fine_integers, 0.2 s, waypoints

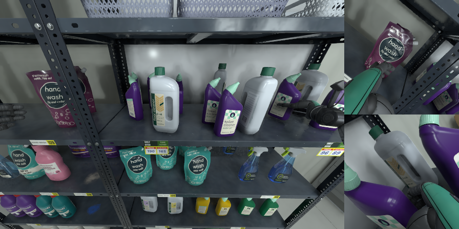R 623 -542 87, 90 37 -25, 38 -93 -1, 41, tips 14 17 124, 20 73 125, 4 74 125, -13 74 121, -28 73 109. L 331 390 155, 55 -79 -26, -82 -57 -1, 96, tips 15 36 106, 21 -130 107, 4 -131 108, -13 -131 105, -30 -123 86. Base. Camera 94 1 298, 89 1 -46, 1 -100 0
62257,-54163,8735,-22674,-4334,-17552,4147,1439,1718,12436,2020,7336,12526,377,7393,12528,-1282,7414,12148,-2774,7301,10937,33102,38959,15493,18841,-9884,14497,9600,1508,3643,10644,2106,-13020,10685,384,-13056,10833,-1270,-13057,10456,-3036,-12273,8623,0,0,0

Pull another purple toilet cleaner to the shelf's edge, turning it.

59686,-53826,9031,-21707,-5821,-16959,2686,1684,4615,11721,2007,5735,12206,399,6620,12376,-1243,7121,12085,-2779,7150,10930,33041,39016,15478,18840,-9875,14505,9600,1434,3607,10612,2098,-12999,10767,390,-13066,10827,-1260,-13084,10511,-3093,-12440,8377,7,17,0
